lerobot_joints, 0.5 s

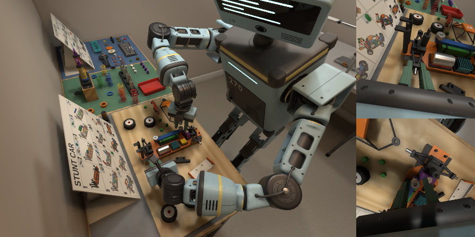R joints 125 17 -105 108 -84 76 -132, 417 -23 103, 0 0 -100, -66 75 0, 32. L joints 89 31 -74 71 123 -56 106, 590 61 60, 0 -85 -53, -100 1 0, 16. Torso joints 423. Base. Camera 708 437 742, -35 -59 -73, -88 47 4
{"right_j1.pos": 124.8, "right_j2.pos": 16.7, "right_j3.pos": -105.1, "right_j4.pos": 107.8, "right_j5.pos": -84.4, "right_j6.pos": 75.7, "right_j7.pos": -132.4, "right_grip.pos": 29, "left_j1.pos": 88.6, "left_j2.pos": 31.2, "left_j3.pos": -73.8, "left_j4.pos": 70.5, "left_j5.pos": 123.3, "left_j6.pos": -56.0, "left_j7.pos": 106.2, "left_grip.pos": 14, "t1.pos": 423.1, "forward.pos": 0.0, "left.pos": 0.0, "turn_left.pos": 0.0}

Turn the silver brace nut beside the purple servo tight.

{"right_j1.pos": 123.6, "right_j2.pos": 16.8, "right_j3.pos": -104.7, "right_j4.pos": 107.7, "right_j5.pos": -85.5, "right_j6.pos": 76.0, "right_j7.pos": -165.5, "right_grip.pos": 29, "left_j1.pos": 88.3, "left_j2.pos": 31.2, "left_j3.pos": -73.8, "left_j4.pos": 70.4, "left_j5.pos": 123.3, "left_j6.pos": -55.9, "left_j7.pos": 106.1, "left_grip.pos": 0, "t1.pos": 424.4, "forward.pos": 0.1, "left.pos": 0.0, "turn_left.pos": 0.0}
